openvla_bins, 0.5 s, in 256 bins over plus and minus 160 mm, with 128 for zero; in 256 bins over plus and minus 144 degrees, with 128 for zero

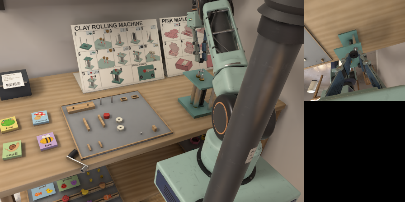R 209 -191 1148, 7 96 26, 90 -18 40, 25. Base. Camera 698, 9 -82 -57

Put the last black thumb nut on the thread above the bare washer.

130 134 137 128 128 128 0 128 128 128
